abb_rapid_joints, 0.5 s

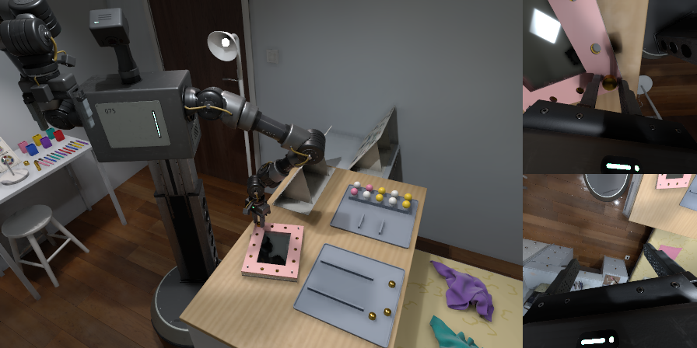R joints 163 4 -121 98 -52 69 -172, 383 -51 742, 0 0 -100, 0 100 0, 110. L joints 16 67 -118 120 16 -51 -136, 45 382 48, 0 0 -100, -69 -72 0, 33. Torso joints 915. Base. Camera 1128 472 1100, -81 -5 -59, -1 100 -6
T_ROB_R: MoveAbsJ [163.4,4.3,-120.6,98.2,-52.3,69.1,-172.3], vmax, fine, tool0;
T_ROB_R: g_MoveTo 110.0;
T_ROB_L: MoveAbsJ [15.8,67.0,-118.2,119.5,16.5,-50.8,-135.8], vmax, fine, tool0;
T_ROB_L: g_MoveTo 33.0;
Set_torso [915.0];
Set_base [0.0,0.0,0.0];

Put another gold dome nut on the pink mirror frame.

T_ROB_R: MoveAbsJ [163.4,4.2,-120.7,98.0,-52.3,69.2,-172.4], vmax, fine, tool0;
T_ROB_L: MoveAbsJ [22.2,78.2,-114.6,125.9,4.6,-52.9,-117.5], vmax, fine, tool0;
T_ROB_L: g_MoveTo 34.6;
